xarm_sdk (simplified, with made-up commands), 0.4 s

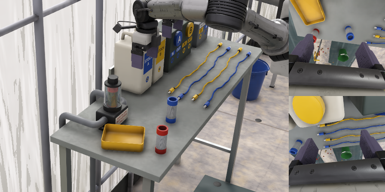R 514 59 228, 0 0 -100, 0 -100 0, 94. L 446 429 263, -1 0 -100, 0 -100 0, 94. Camera -204 1739 948, 38 -78 -49, -88 -47 5
right.set_servo_cartesian([514.3, 58.9, 228.3, 180.0, 0.0, 0.0])
right.set_gripper_position(850)
left.set_servo_cartesian([446.2, 429.0, 263.2, 180.0, 0.3, -0.2])
left.set_gripper_position(850)

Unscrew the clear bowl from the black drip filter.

right.set_servo_cartesian([514.2, 59.1, 228.3, 180.0, 0.0, 0.0])
left.set_servo_cartesian([462.6, 435.1, 231.2, 180.0, 0.1, -0.4])
